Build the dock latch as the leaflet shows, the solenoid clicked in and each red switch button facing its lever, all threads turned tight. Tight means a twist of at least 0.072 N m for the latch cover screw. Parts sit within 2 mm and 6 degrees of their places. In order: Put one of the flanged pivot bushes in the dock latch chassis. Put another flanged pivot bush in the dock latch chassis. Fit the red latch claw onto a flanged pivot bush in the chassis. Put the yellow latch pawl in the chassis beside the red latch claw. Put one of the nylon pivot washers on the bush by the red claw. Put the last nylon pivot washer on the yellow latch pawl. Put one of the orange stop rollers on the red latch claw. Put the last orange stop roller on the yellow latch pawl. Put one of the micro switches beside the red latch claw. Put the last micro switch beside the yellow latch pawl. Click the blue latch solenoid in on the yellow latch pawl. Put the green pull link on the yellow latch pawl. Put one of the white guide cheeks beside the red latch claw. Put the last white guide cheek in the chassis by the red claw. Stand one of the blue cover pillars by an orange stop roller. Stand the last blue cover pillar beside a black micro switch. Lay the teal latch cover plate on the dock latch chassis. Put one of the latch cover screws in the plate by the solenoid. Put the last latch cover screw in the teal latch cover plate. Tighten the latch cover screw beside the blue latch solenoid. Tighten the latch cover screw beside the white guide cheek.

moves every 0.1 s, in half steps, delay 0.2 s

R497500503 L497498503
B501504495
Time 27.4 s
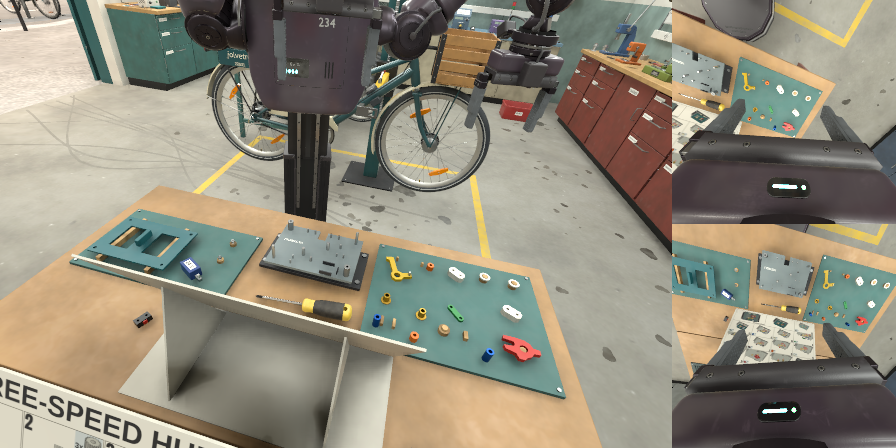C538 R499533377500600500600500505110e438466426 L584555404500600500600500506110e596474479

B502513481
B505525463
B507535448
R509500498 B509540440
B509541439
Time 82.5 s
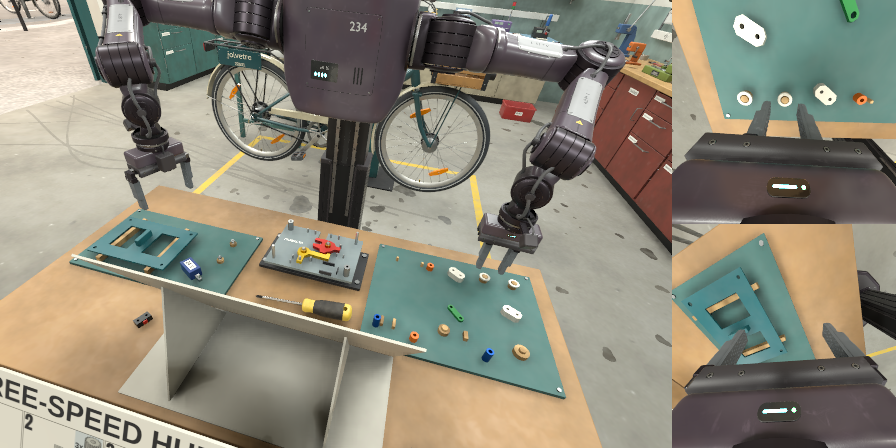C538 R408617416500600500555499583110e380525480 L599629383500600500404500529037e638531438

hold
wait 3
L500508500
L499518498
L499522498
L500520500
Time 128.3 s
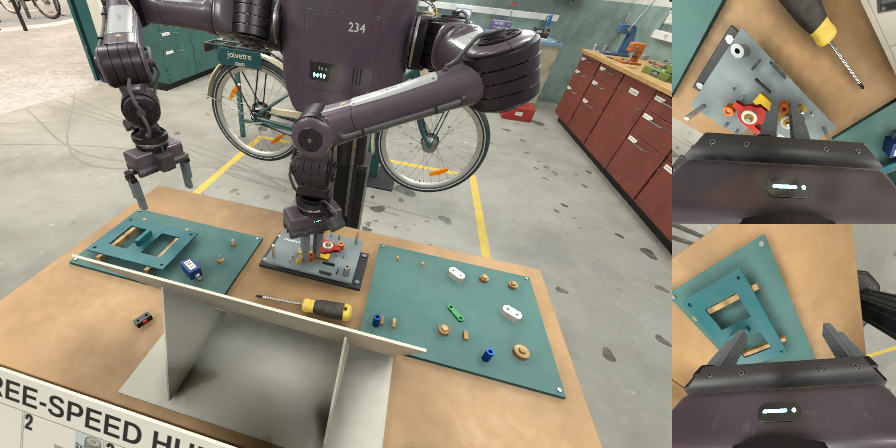C538 R407617417501600500555499583110e380525480 L497628383500600500410500456015e562524375

hold
L503500503
hold
hold
hold
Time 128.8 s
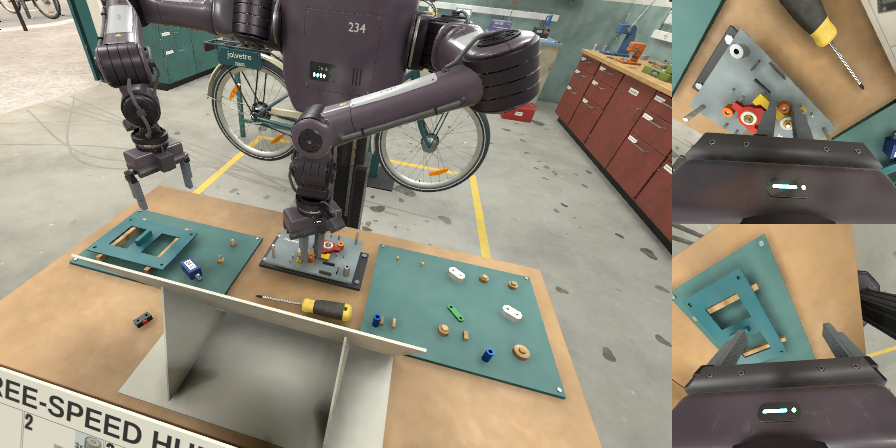C538 R407617416501600500555499583110e380525480 L497628383500600500410500456021e562525375

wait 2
L502488501
L504474499499500502507
L514458496
L529450488500498500500
L558464473500494500500
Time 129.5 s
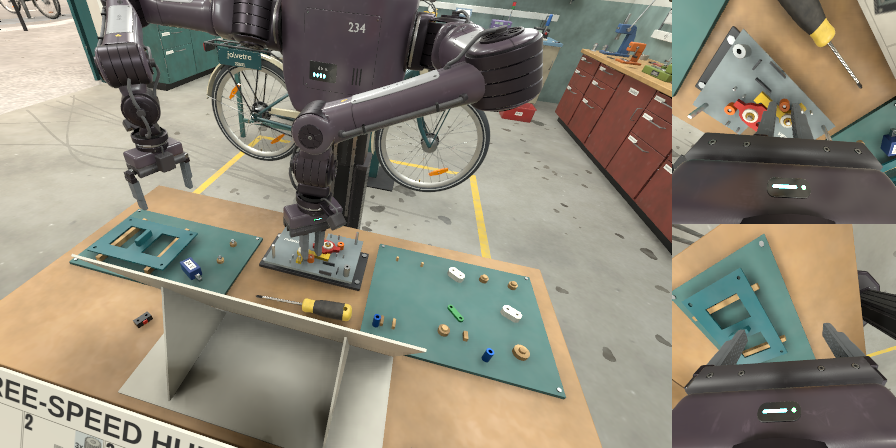C538 R407617416501600500555499583110e380525480 L497626383500600500410500455021e563523375

L585484461500492500500
L597496454500490500500e587490516
L598500452502490501500e585488521
L595500453505490504500
L595500455511490505500
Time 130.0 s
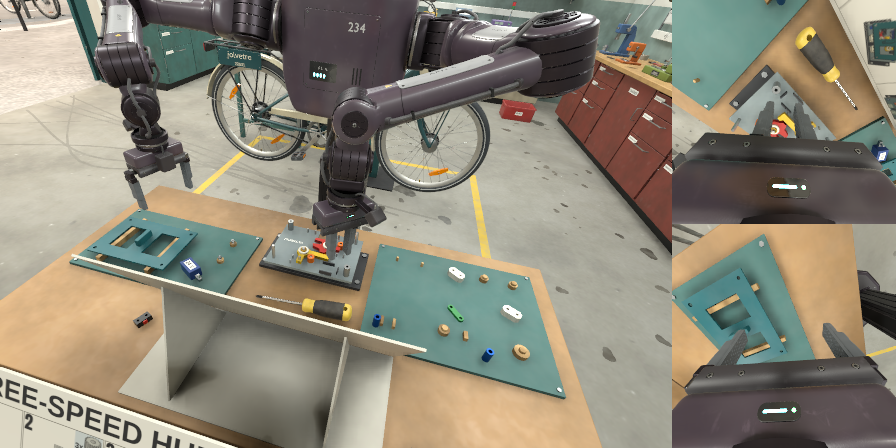C538 R408617416501600500555499583110e380525480 L514618374500600500413500450028e581518378

L595504455512490508500
L595508455512490508500
L595508455512490508500e548506529
L594508457510490507500e540504527
L594510457510488509500e532508524
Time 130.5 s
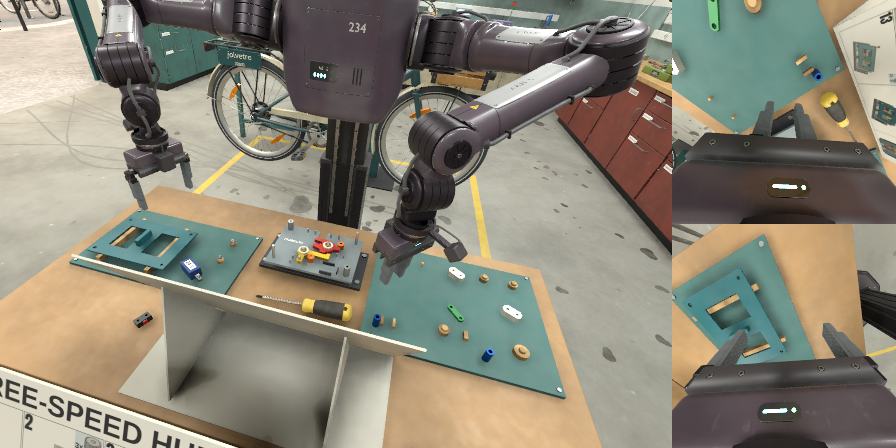C538 R408617417501600500555499583110e380525481 L540619361493599509419500442028e604519387

Re499498496 L594512457512490510500e519510514
L588510457512490510500e505508504
L582510462510490507500
L570508469510492507500
L554504474510494509500
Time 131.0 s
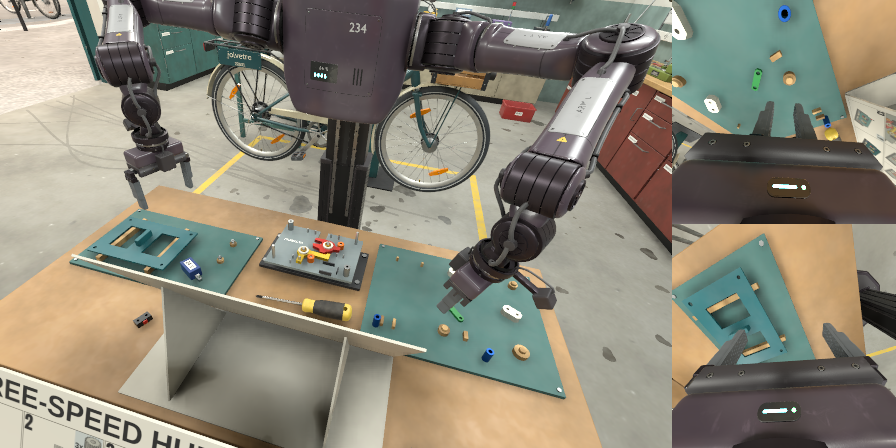C538 R408617416500600500555500583110e380525481 L566622349483597519425499434028e612521393

L537504482507496506500
L524502490
L511500499
L504498501
hold
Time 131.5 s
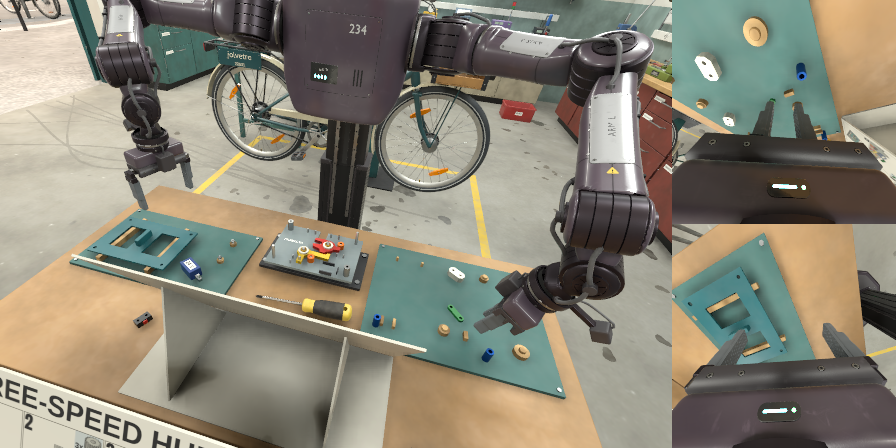C538 R408617416500600500555499583110e380526481 L580624342476594525428500430028e610523391

hold
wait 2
L497498503
L496498505
hold
hold
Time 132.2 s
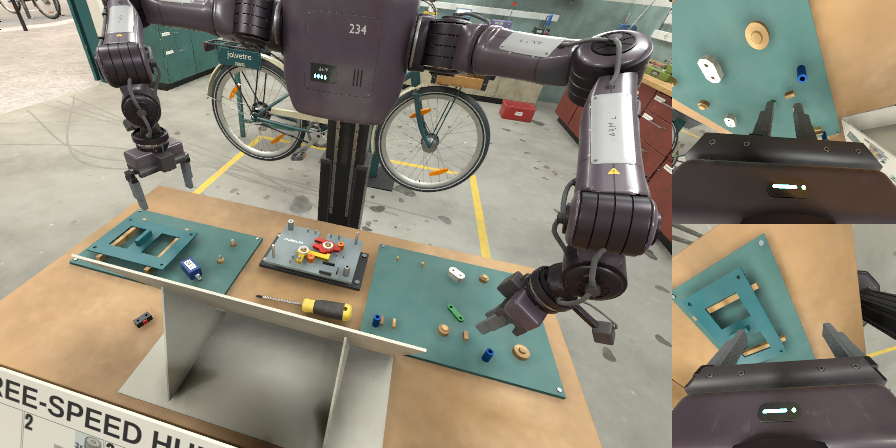C538 R408617416500600500555499583110e380526481 L580624342476594525428500430028e610523391

hold
B503503496
B510510484
B520520467
L502504494 B530529452
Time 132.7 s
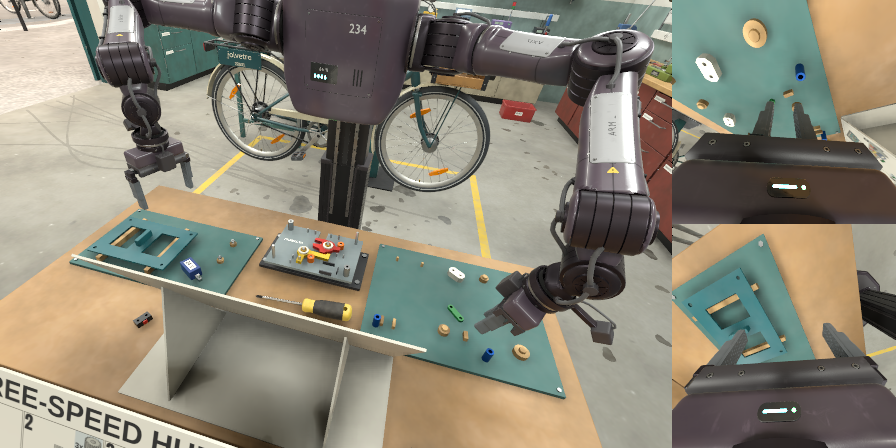C538 R408617417501600500556500583110e380526481 L579624341476594525428500431028e610523390

L504506493 B537536441
B540539436
B540538437
B537534442
B530528452
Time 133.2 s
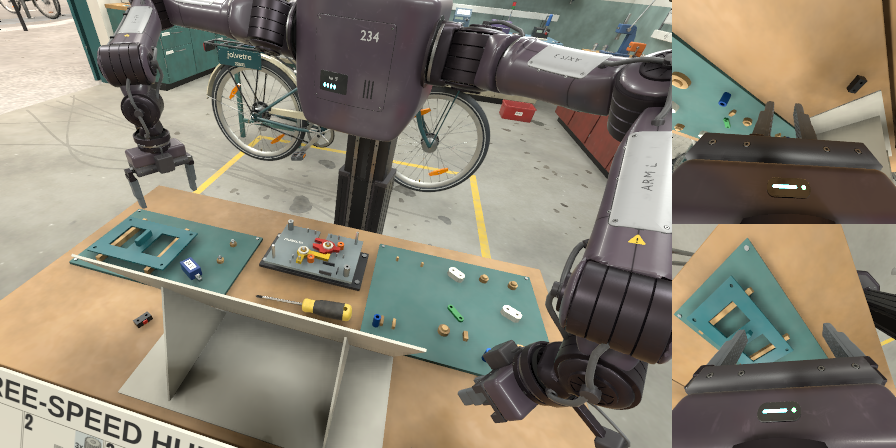C538 R409617416500600501572499569110e393525484 L561625306482594530415500447028e601523353

B521520465
B510510482
hold
hold
hold
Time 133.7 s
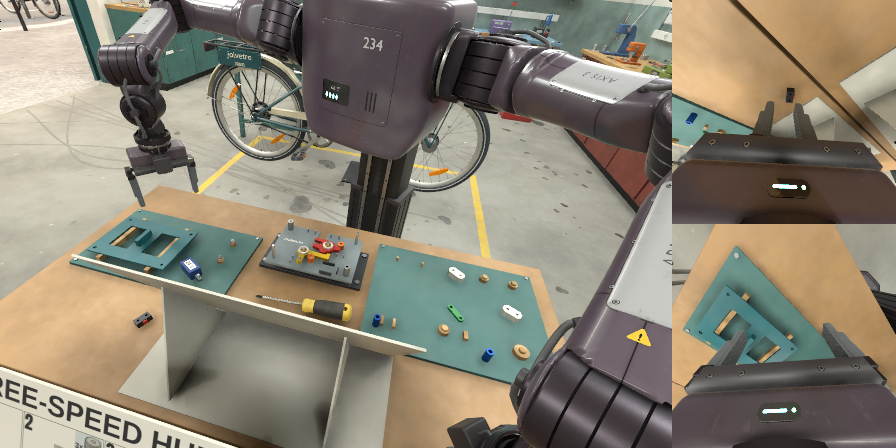C538 R409617416501600500581499559110e406526488 L544625287486594532409500460028e590523323

hold
hold
hold
hold
hold
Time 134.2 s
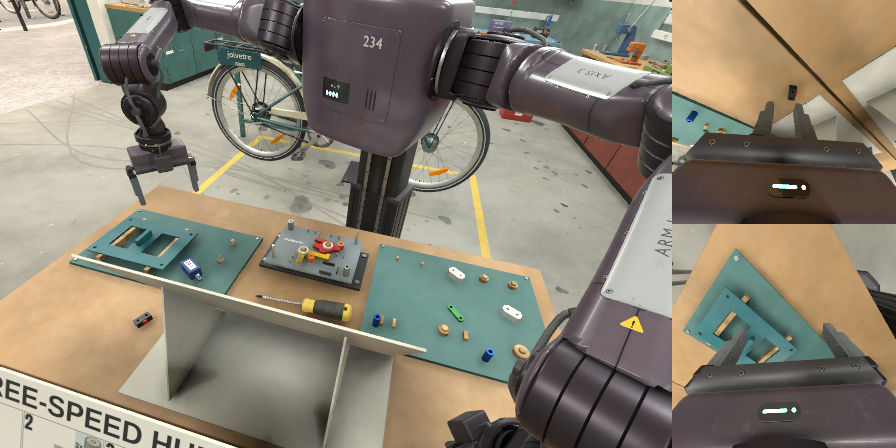C538 R409617417501600500581499559110e405526487 L545624288486594532409500459028e590523324

hold
L499500504
L491512508
L483524516e495526494
L477534522e493532496
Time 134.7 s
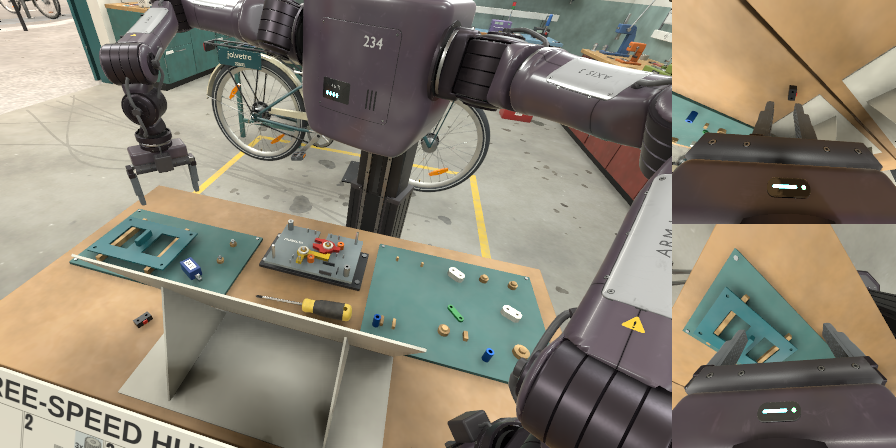C538 R409617417500600500581500559110e405526487 L544625288486594531409500459028e590523323

L476540526e489526497
Re496496493 L480540525e487520496
L487536521e487518496
L492528512
L498520508
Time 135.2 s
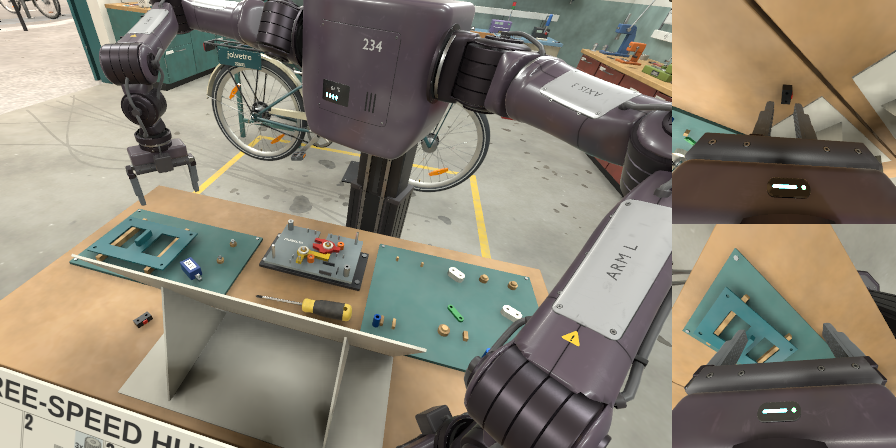C538 R409617417501600500581500559110e405527487 L538635294486594532409500459028e589530323

hold
L501500504
hold
L501498502500498500481
hold
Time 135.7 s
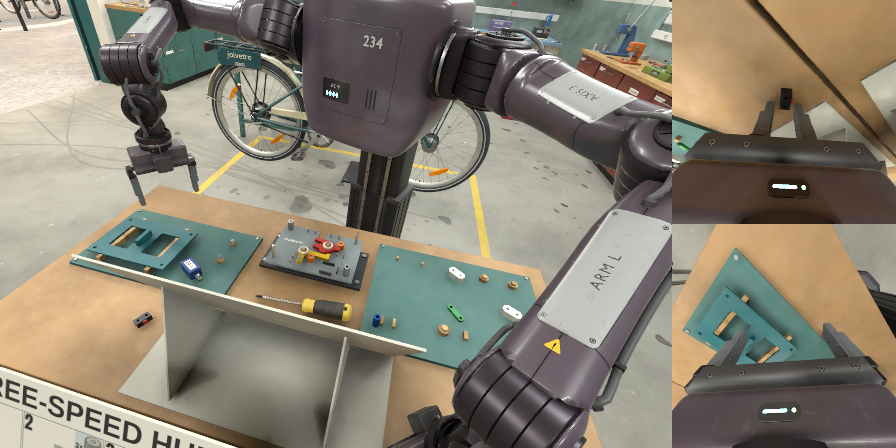C538 R409617417501600500581499559110e405525487 L537639295486594532409500459028e588532323

hold
hold
hold
hold
hold
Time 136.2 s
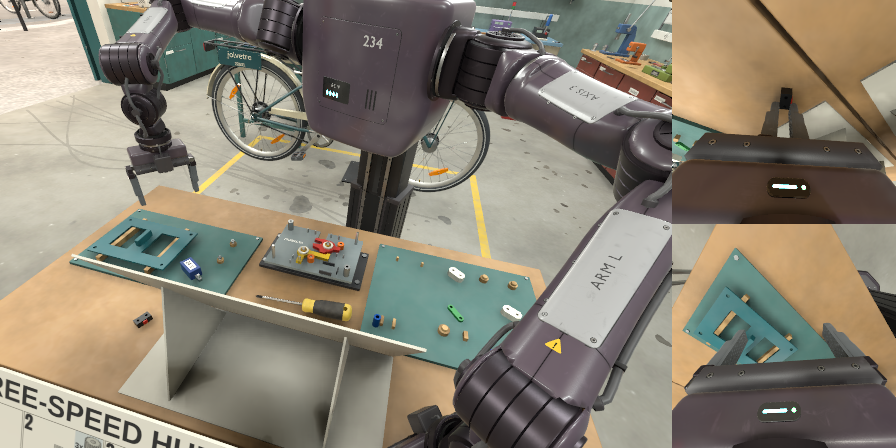C538 R409617417501600500581499559110e405526487 L538639295486594531409500458013e588532323

hold
L505488497
L509476492
L520460487
L535448487
L553442505
L566444530500502500500
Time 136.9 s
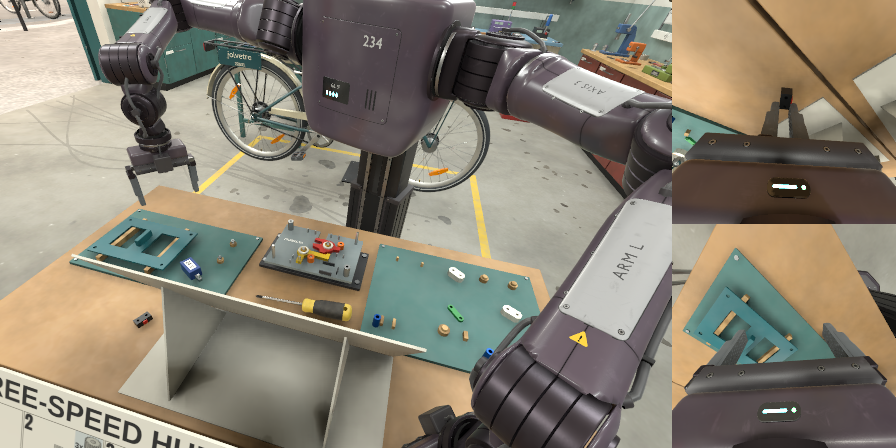C538 R409617417501600500581499559110e405526487 L541632293486594531409500458013e590529323

L571450555500506500500
L566456572500508500500
L549468588500516500500
L533482600500526500500
L520490606501530498500
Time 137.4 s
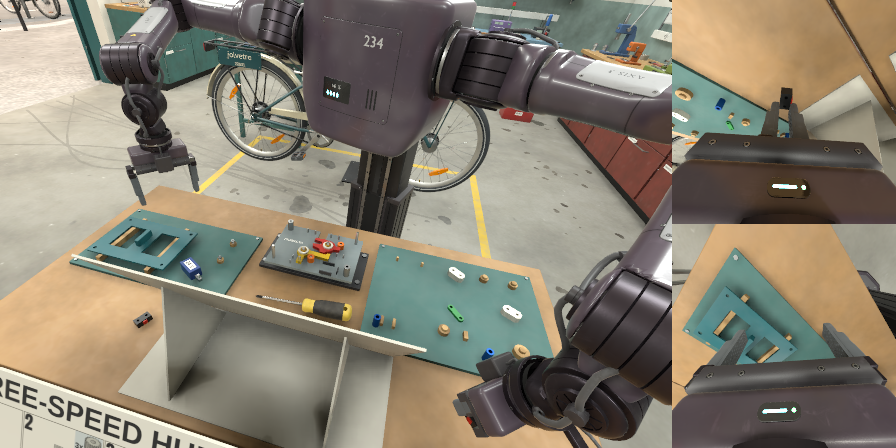C538 R409617417500600500581500559110e405526487 L558619305487594531407499463013e610525333

L512492608502534499500
L502494607502540501500
L491496606500548500500
L474496601500560500500e471482472
L457498594502570501500
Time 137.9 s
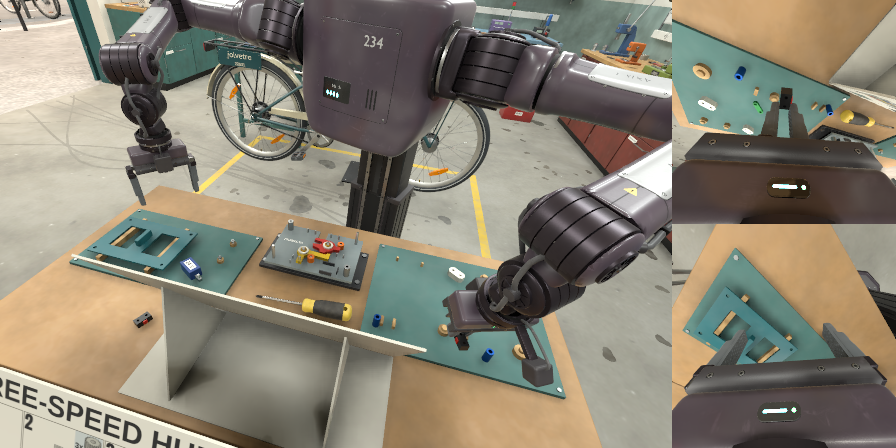C538 R409617417501600500581499559110e405525487 L561617334499594534400500496013e623528344

L445498586502576501500
L438500582500578500500
L433498578500580500500e341470423
L432498576502580501500e317476443
L430498573502582501500e305486469
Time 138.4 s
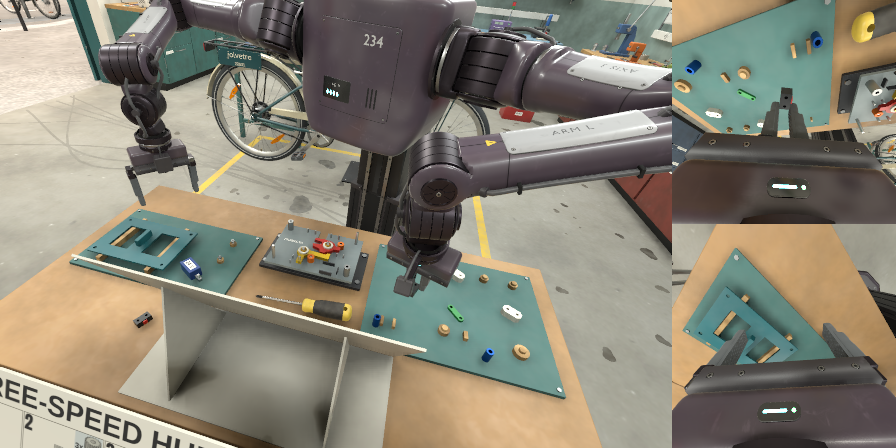C538 R409617417501600500581499559110e405525486 L547616359521594526422500562013e602522328

L428498573502582501500
L429498571499580502500
L431502569499578502500e320496551
L438510561502570501500e343474572
L452520550502556501500e377460578
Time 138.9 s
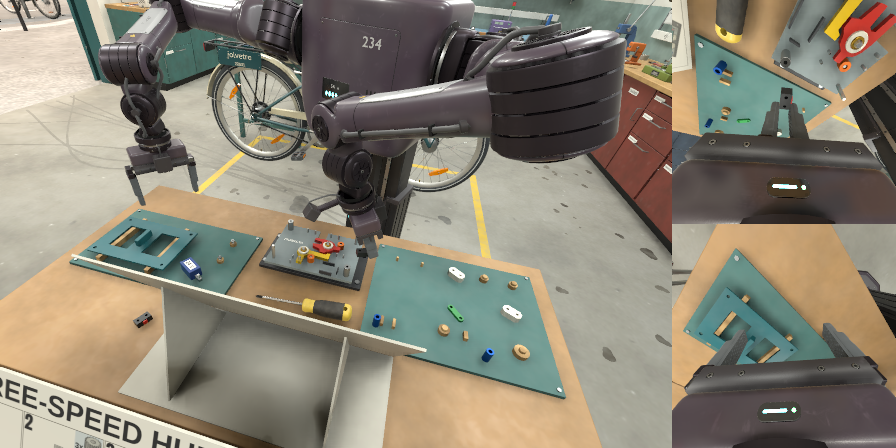C538 R409617417501600500581499559110e405526487 L527616378534594504489500599013e549519323

L476530526499532502500e427482555
L494534507499512502500e468508524
L502528499
L502518499
hold
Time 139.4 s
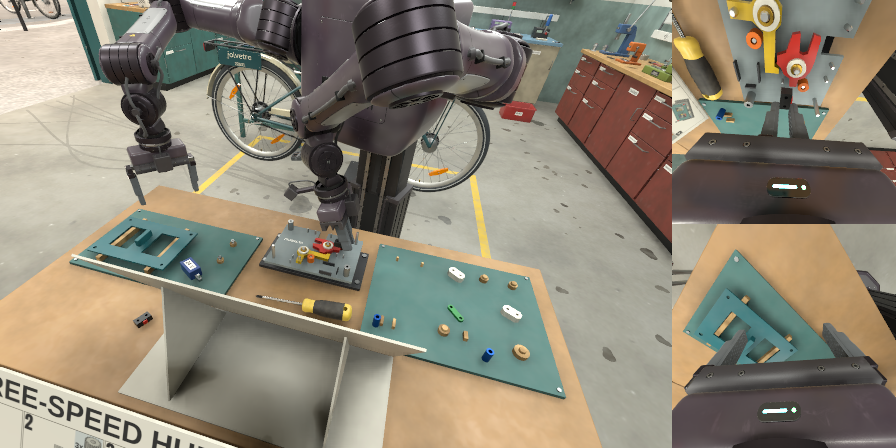C538 R409617417501600500581499559110e405525487 L518623387534594492524500597013e520515338

L501500502
hold
hold
hold
hold
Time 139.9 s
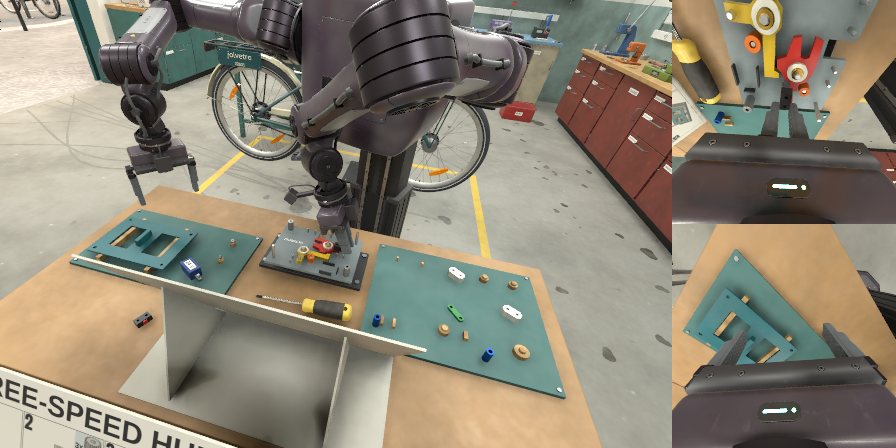C538 R409617417501600500581499559110e405525487 L518625387533594492524500597013e519516339

L505500497
L505500497
hold
hold
hold
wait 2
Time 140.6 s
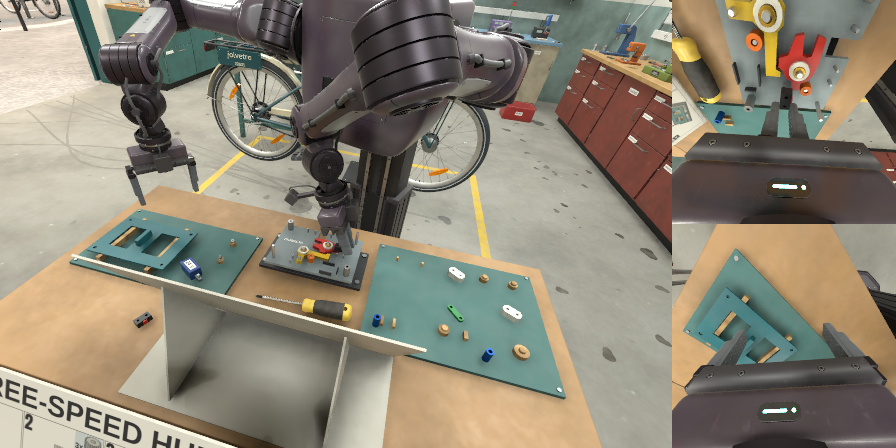C538 R409617417501600500581499559110e405525487 L518625386533594492524500597013e520516338

L502506499500498500500
L503512497500496500500
L503510497
L502508499
L502506501
L502506501
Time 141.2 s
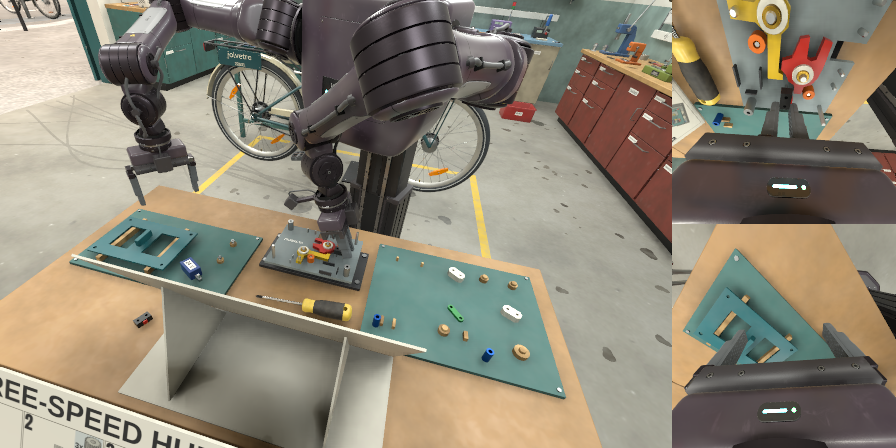C538 R409617417501600500581499559110e405525487 L518627386534594492522500598013e520518338

hold
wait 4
L501498502
hold
hold
L501504502
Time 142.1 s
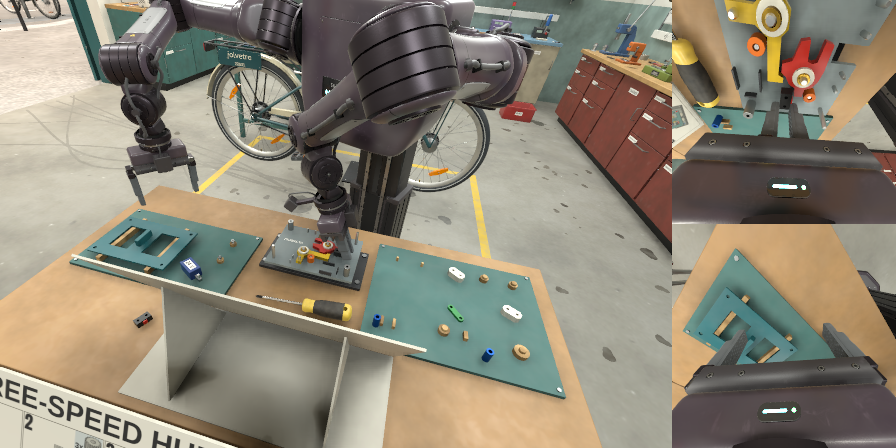C538 R409617417501600500581499559110e405525487 L518628386534594492522500598013e519518338

L501508502
L501508502
L501506502502500501510
L501502502502500501505
hold
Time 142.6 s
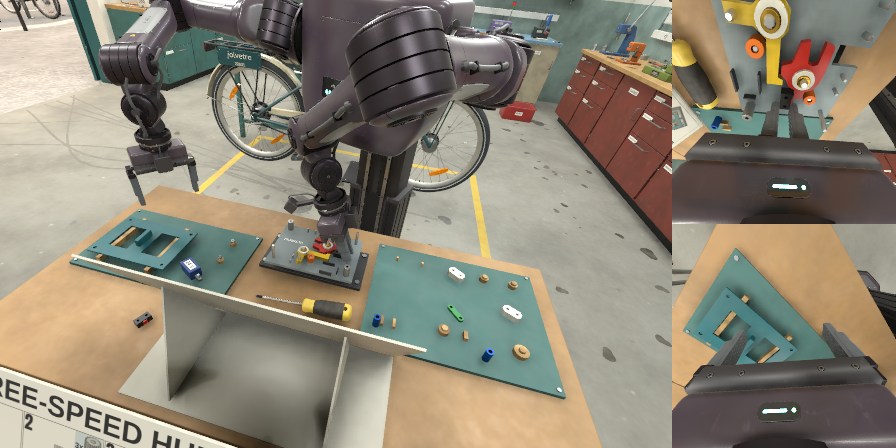C538 R409617417501600500581499559110e405525487 L518629386534594492522500598013e519519339

L501500502499500502500
hold
hold
L504498499
hold
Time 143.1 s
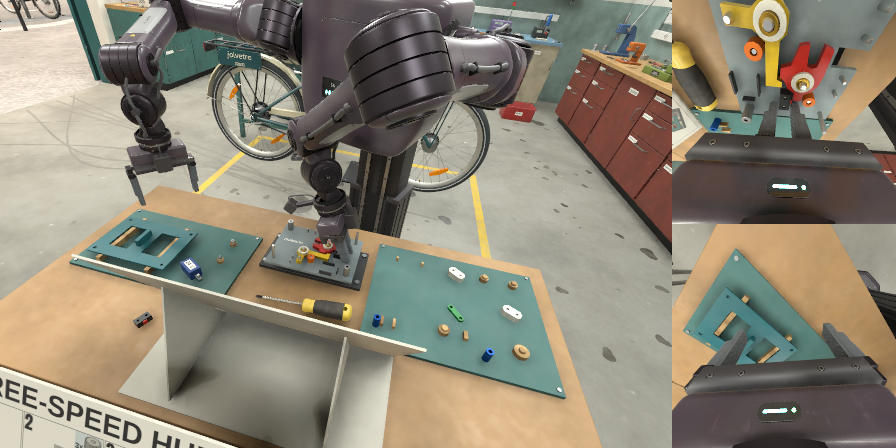C538 R409617417501600500581499559110e405525487 L518630386533594492522500598018e519520339

hold
hold
R503498482496498499460 L502488501
R502500459491496495460 L504474499
R501500434490492493460 L508456494500494500500
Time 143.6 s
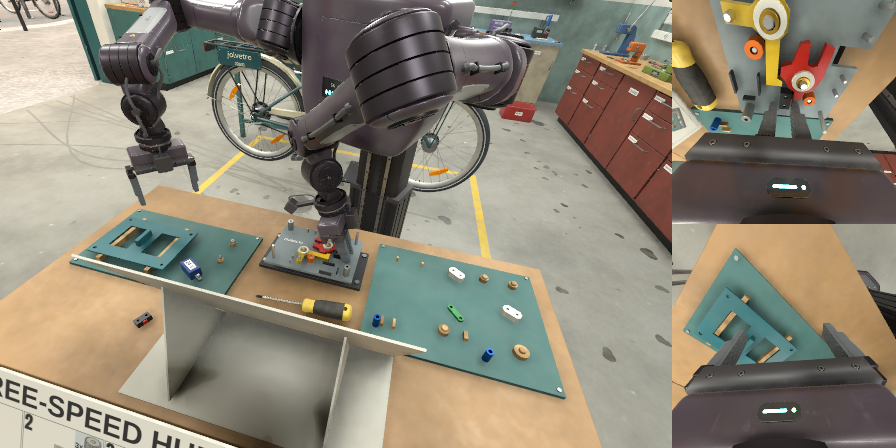C538 R409617417501600500581499559110e405525487 L518630386533594493522500598018e519520338

R501500413490488493500 L517444486500484500500
R501500398492488493500e479488417 L540456464500458500500
R503500392492488493460 L563478442500430500500
R505500393490488493460 L575492431500418500500
R504502395490488493470 L575498431500416500500e677496459
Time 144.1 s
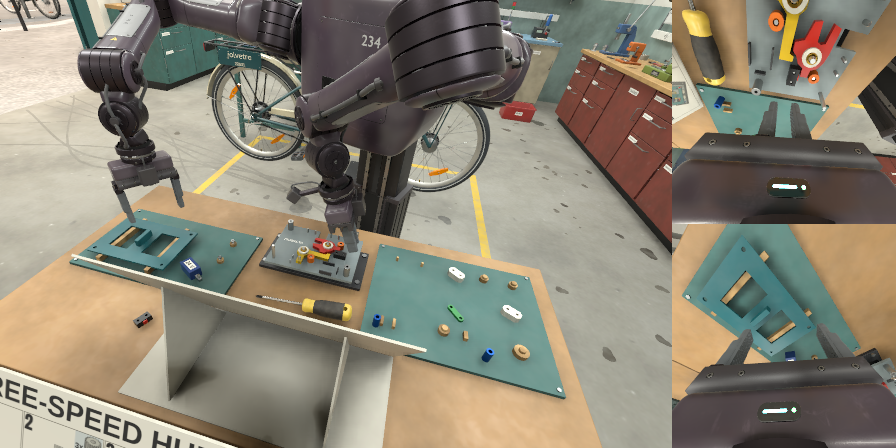C538 R408618398507599492576500566086e401522471 L522619382534594498506500600018e531512332

R502506402490490493500 L572500432501416498500e682498483
R503510407490490491500 L570498433501416498500
R504516411490492491500 L571498431498416499500
R504522416492494493500 L570498427498418499500
R506526431495498496500 L571498423500426500500e648550571
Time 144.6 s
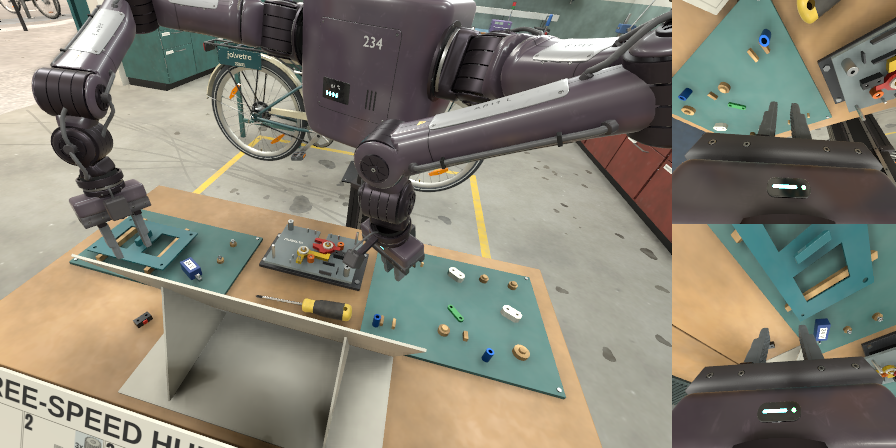C538 R409620368517597485568500574041e400522448 L541618362525594524432500573018e582512323

R506524445 L569498422498434499500e621564576
R504520466498500499500 L565500421487444502500
R502512480 L563498421474458503500
R500506494 L552496430468474501500e551532561
L541496441467484499500e533516543
